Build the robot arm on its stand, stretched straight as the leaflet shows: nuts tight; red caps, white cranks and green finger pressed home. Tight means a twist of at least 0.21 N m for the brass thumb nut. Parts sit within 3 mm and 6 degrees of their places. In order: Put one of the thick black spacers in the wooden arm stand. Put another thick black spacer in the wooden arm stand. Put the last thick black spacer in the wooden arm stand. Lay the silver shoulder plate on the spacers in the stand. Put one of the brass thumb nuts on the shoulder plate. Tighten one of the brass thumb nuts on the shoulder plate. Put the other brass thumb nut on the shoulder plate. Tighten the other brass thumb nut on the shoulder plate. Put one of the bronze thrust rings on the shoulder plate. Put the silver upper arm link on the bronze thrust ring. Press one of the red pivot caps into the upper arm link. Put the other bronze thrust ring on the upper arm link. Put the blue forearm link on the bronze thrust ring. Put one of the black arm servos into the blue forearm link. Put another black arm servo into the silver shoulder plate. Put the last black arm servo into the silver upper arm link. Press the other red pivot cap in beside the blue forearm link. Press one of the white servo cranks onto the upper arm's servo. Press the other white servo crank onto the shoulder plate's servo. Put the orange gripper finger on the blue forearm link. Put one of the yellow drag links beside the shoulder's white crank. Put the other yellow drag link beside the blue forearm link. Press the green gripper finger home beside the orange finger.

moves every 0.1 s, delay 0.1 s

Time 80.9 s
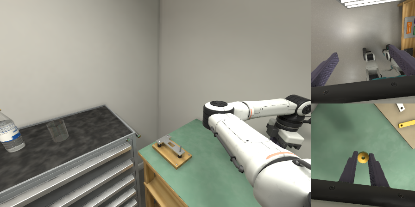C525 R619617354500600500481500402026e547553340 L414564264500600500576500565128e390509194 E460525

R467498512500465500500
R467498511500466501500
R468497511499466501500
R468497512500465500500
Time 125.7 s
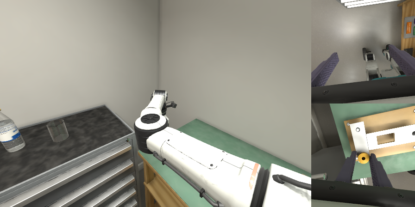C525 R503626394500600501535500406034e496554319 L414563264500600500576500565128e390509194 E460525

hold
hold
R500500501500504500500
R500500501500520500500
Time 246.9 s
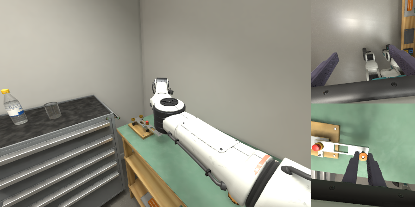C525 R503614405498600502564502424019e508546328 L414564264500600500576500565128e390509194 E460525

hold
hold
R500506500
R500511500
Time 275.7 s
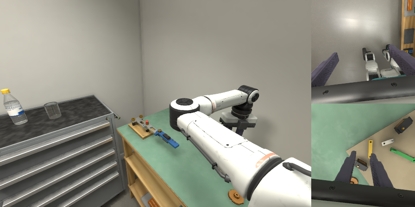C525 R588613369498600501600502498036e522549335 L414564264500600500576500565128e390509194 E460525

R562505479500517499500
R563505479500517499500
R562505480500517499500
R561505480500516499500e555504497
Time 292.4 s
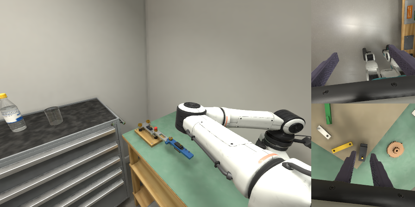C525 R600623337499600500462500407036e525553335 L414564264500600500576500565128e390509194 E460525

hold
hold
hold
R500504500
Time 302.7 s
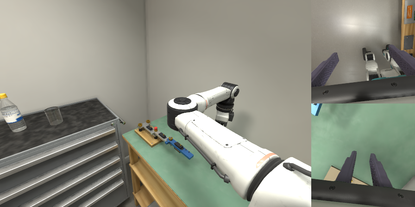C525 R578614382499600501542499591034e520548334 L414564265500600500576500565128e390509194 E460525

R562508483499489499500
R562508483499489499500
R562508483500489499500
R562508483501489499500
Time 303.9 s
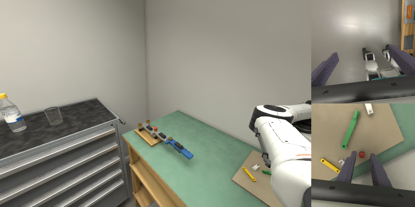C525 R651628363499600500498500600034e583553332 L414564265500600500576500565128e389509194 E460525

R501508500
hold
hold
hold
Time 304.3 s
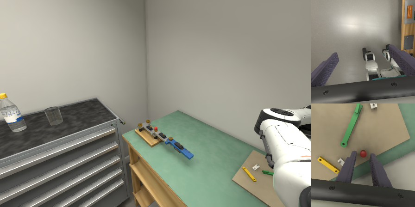C525 R653632363500600500497500600034e586555330 L414564264500600500576500565128e390509194 E460525

R500505501
R500509500
R500512500
R500512500
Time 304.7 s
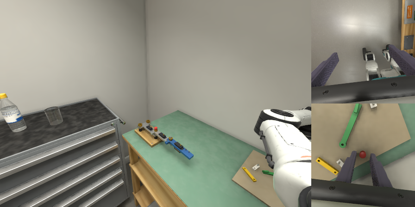C525 R653634363500600500497500600034e586555330 L414564264500600500576500565128e390509194 E460525

R500509500
R500506500
hold
hold
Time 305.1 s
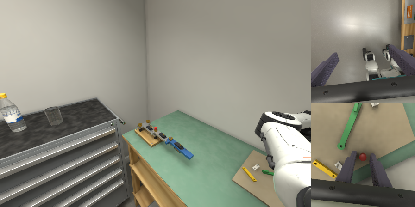C525 R653638363500600500497500600034e587557329 L414564265500600500576500565128e390509194 E460525

R500500500500500500466
hold
hold
hold
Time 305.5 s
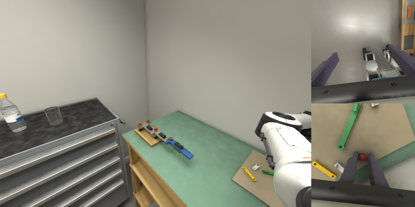C525 R652638363500600500497500600017e587557329 L414564264500600500576500565128e390509194 E460525

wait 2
R500499500
R500492500
R500485500
R499483500
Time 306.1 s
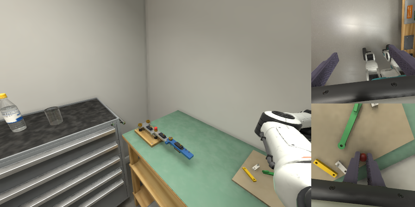C525 R653635363500600500497500600017e586557329 L414564264500600500576500565128e390509194 E460525

R500485500
R500491500
hold
hold
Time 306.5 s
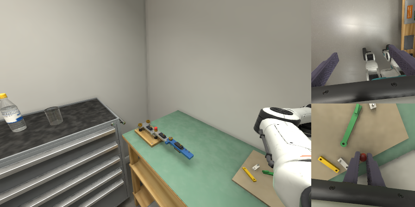C525 R653630363500600500497500600017e585554330 L414564264500600500576500565128e390509194 E460525

hold
R498493500e495501502
R493487501500499500500
R478483505500497500500
R461483508500495500500
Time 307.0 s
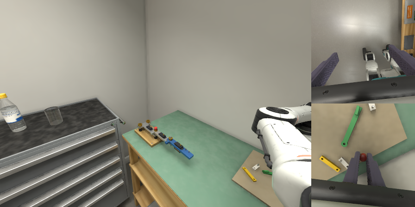C525 R651627363500600500496500600017e583554332 L414564264500600500576500565128e390509194 E460525

R448485511500494500500
R441488512500494500500
R438491512499494501500
R437492511499495501500
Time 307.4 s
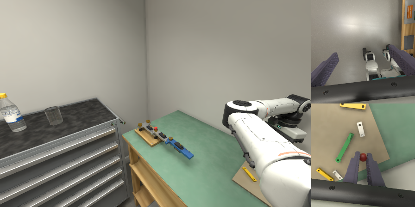C525 R631621367501600502488498599017e560552339 L414564264500600500576500565128e390509194 E460525

R437492511499495501500e446500499
R437491512499493501500
R438492512499491501500
R438492512500490501500
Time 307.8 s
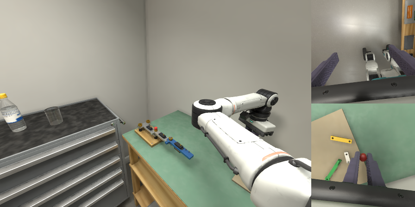C525 R603617372500600501479499598017e535551339 L414564265500600500576500565128e390509195 E460525

R438492512500488501500
R438491512500487501500
R439491513500488501500
R439491512500489501500
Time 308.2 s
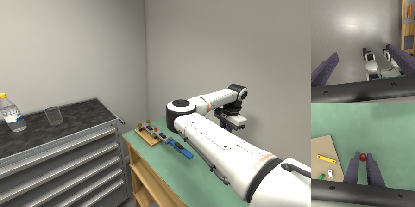C525 R575613377499600502462498593017e515549332 L414564264500600500576500565128e390509194 E460525

R438492512500490501500
R438491512500491500500
R439491513500491500500
R440492512500491501500
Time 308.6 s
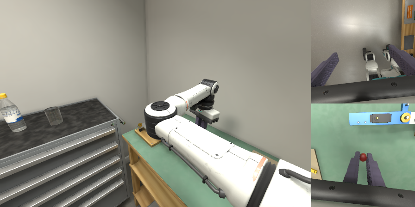C525 R548609382499600502449498586017e501547323 L414564264500600500576500565128e390509194 E460525

R446495511501492501500
R453498510501493501500
R464505507500495501500
R475511505500497501500
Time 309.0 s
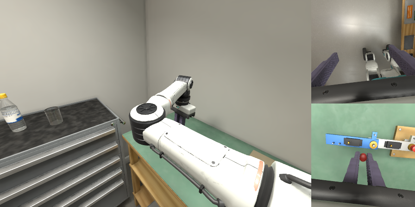C525 R524607386499600502438498579017e494545317 L414564265500600500576500565128e390509195 E460525

R487512503
R496510501
R500506500
hold
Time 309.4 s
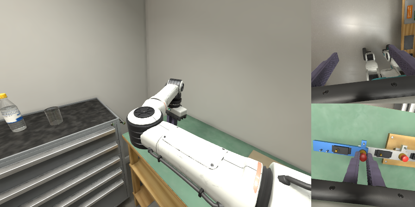C525 R517611388498600502436497577017e493547316 L414564264500600500576500565128e390509194 E460525

hold
R501501499
R501502498
R501503499
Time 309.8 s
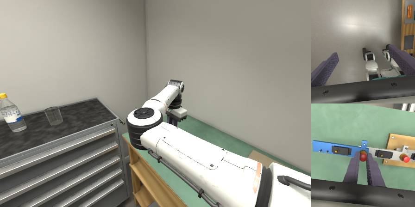C525 R518612387498600502436497577017e493548316 L414564264500600500576500565128e390509194 E460525

R500504500
R500504500
R500504500
hold
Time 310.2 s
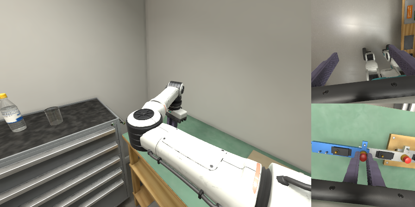C525 R518613387498600502436497577017e492548316 L414564264500600500576500565128e390509194 E460525

hold
hold
R500504500
R500508500
R500510500
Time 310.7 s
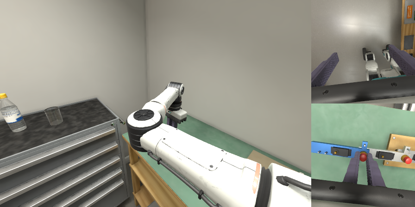C525 R518614387498600502436497577017e493549316 L414564264500600500576500565128e390509194 E460525

R500512500
R500513500
R500514500
hold
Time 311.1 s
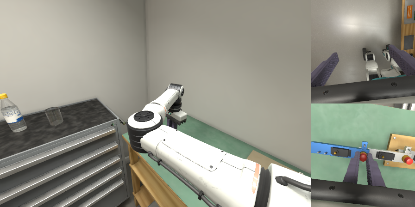C525 R518616388498600503436496577017e493550316 L414564265500600500576500565128e390509195 E460525

hold
R499509499
R499505499
R500501499
R500497500
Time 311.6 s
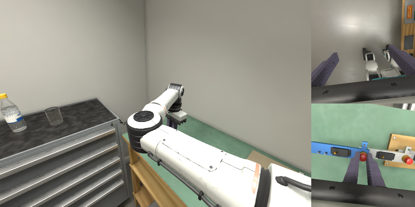C525 R518615388498600503436497577017e492550316 L414564265500600500576500565128e390509195 E460525

R500495500
R500495499
hold
hold
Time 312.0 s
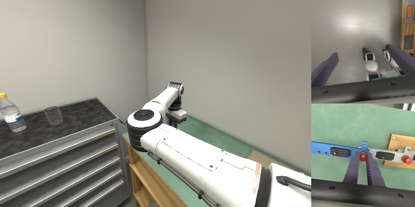C525 R518614387498600501436498577017e493549315 L414564264500600500576500565128e390509194 E460525

hold
R501497500
R501498500
R502500500
R502501500501500500510
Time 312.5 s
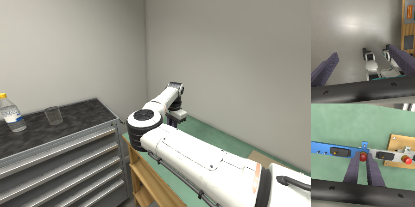C525 R518614387498600501436498577017e493549316 L414564264500600500576500565128e390509194 E460525

R501501500501500500509
hold
hold
hold
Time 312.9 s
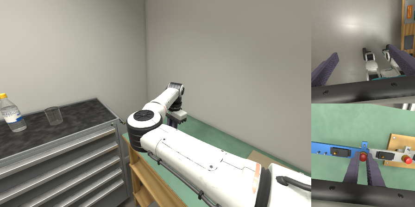C525 R518615387498600502436497577020e493549316 L414564264500600500576500565128e390509194 E460525

hold
R500496500
R500489500
R506484498499506500500
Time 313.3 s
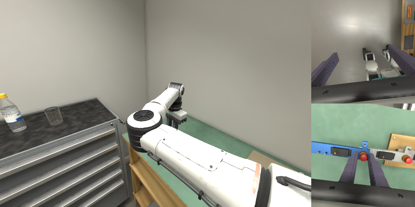C525 R518614387498600502436497577026e492549316 L414564264500600500576500565128e390509194 E460525

R516483495499516500500
R527486493499525500500
R532493491499530500500
R534499490499533500500
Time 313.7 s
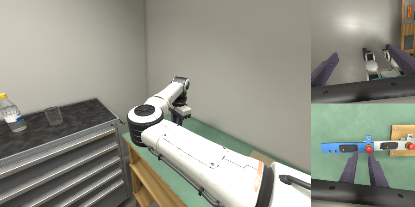C525 R525607386498600502454498589026e493546317 L414564264500600500576500565128e390509194 E460525

R535503490499533500500
R535506490499533500503
R535507490499533500500
R534507490499533500500
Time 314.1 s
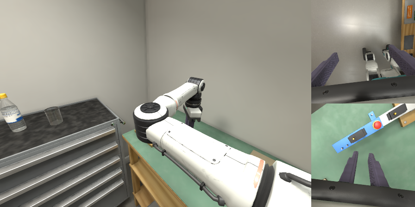C525 R540608381498600501503499600026e497546320 L414564264500600500576500565128e390509194 E460525

R535507490499533500500
R535508490499534500500
R535508490499534500500
R534507490500533499500
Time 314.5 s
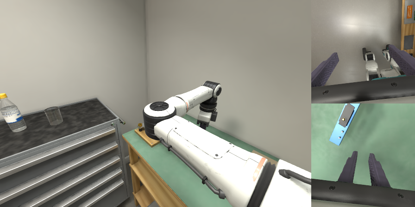C525 R555611377498600501552500585029e502547325 L414564264500600500576500565128e390509194 E460525

R534506490500533499500
R535507490499533500500
R535507490499533500500
R534507490500533500500
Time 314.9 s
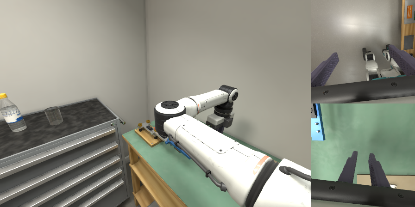C525 R571614373499600500587501549029e510549330 L414564265500600500576500565128e390509194 E460525

R534507490500533499500
R535507490499533499500
R535507490499533500500
R535507490500533500500
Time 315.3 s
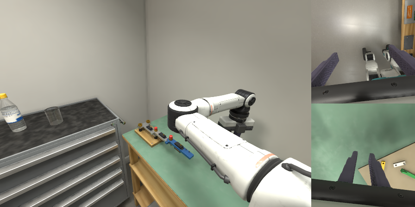C525 R586618369499600500600501500029e520550334 L414564265500600500576500565128e390509194 E460525

R535507490500533499500
R534508490500533499500
R534508491500533499500
R533509491500532500500
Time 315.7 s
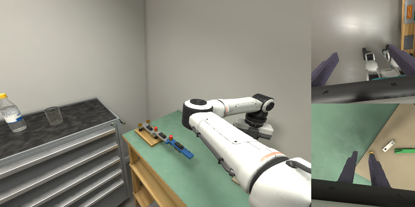C525 R601621365499600500587500451029e531551338 L414564264500600500576500565128e390509194 E460525

R529510491500528500500
R524511493500523499500
R519513495500518499500
R513514497500512499500
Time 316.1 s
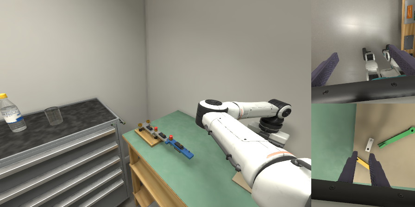C525 R614625361499600500559500419029e543552340 L414564265500600500576500565128e389509194 E460525

R506512498500506500500
R501507500
R500503500
hold
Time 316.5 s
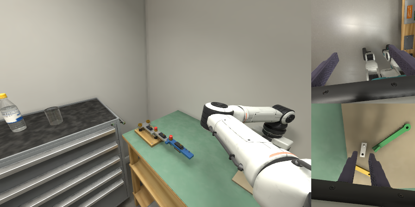C525 R618630360499600500549500413029e546554340 L414564264500600500576500565128e390509194 E460525

R500500500
hold
R499503500500500500494
R499508500
R500512500
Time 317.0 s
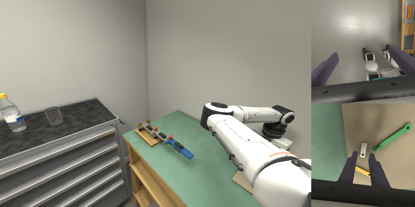C525 R617631360499600500549500413029e546554340 L414564264500600500576500565128e390509194 E460525

R501515500500500499500e500511498
R500514500
R500509501
R500505500
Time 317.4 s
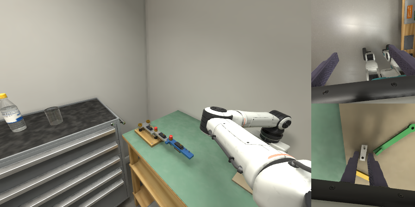C525 R617637360500600500549500413023e546558339 L414564264500600500576500565128e390509194 E460525

hold
R500500500
hold
R500500500500500500477
R500500500
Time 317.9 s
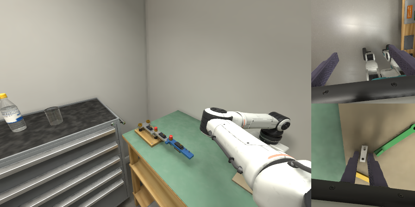C525 R617638360500600500549500413023e546559339 L414564264500600500576500565128e390509194 E460525

hold
hold
hold
hold
R500496500
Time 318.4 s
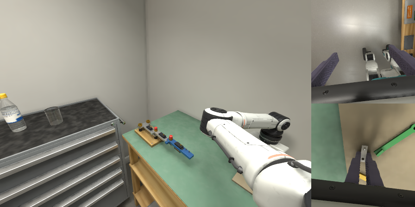C525 R617638360500600500549500413013e546559339 L414564264500600500576500565128e390509194 E460525

R500488500
R500483500
R499483500
R499488500
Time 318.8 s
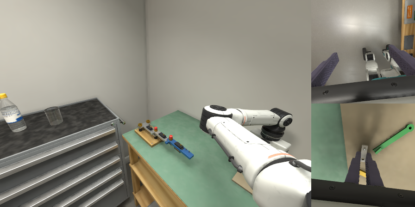C525 R618633360500600500549500413013e546557339 L414564264500600500576500565128e390509194 E460525

R500495500
hold
hold
R498493501500498500500
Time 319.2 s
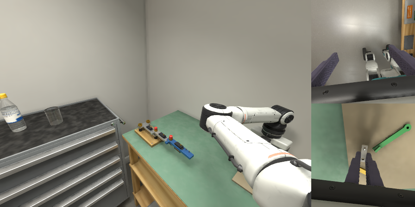C525 R617630360500600500549500413013e546555339 L414564264500600500576500565128e390509194 E460525

R495486502500495500500
R484483505500487500500
R474483509500478500500
R466485512500471500500
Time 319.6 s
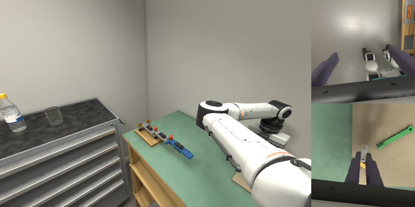C525 R612625362500600500561500421013e542553339 L414564265500600500576500565128e389509195 E460525

R463488513500468501500
R462491514500467501500
R462492514500467501500
R462492514500466500500
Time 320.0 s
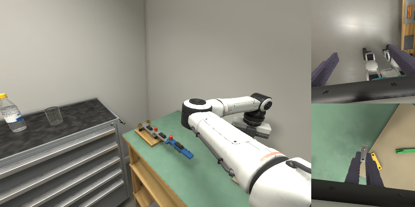C525 R596620367500600500591500459013e529550337 L414564264500600500576500565128e390509195 E460525

R462492513500466500500e473499491
R461492513500467501500e475500490
R461492514500467501500
R462492514500467500500
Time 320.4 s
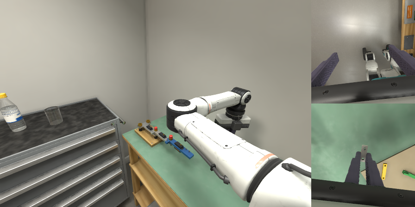C525 R579616373500600500600500509013e517549333 L414563265500600500576500565128e390509194 E460525

R462492513501467500500
R462492513501467501500
R462492514500467501500
R462492514500467500500
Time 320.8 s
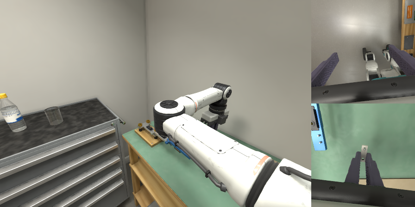C525 R562612379499600501582500557013e508548328 L414564264500600500576500565128e390509195 E460525

R462492514501467500500
R462492514501467500500
R462492514501467500500
R462492513501467501500
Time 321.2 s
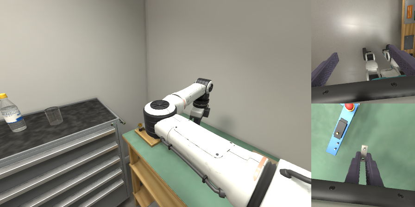C525 R545609385499600501544499590013e502546324 L414564265500600500576500565128e390509195 E460525

R462492513501467501500
R461494514501467500500
R462496514501467500500
R462500514501467500500
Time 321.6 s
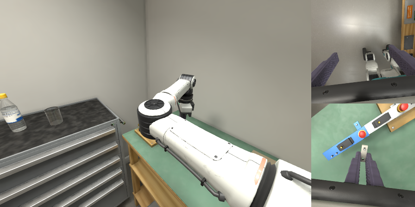C525 R528606390499600502494498600013e498544321 L414564265500600500576500565128e390509195 E460525

R463504513501468500500
R466509512501470500500
R471511511501474500500
R479516508501482501500
